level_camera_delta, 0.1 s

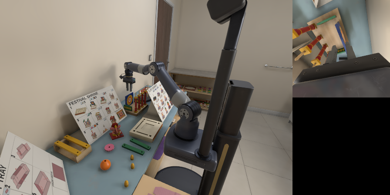R -148 440 1217, 0 100 0, -86 0 51, 28. Base. Camera 632, 1 39 92, 100 -3 0

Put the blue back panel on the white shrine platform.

R493524502500493500500 B500500500
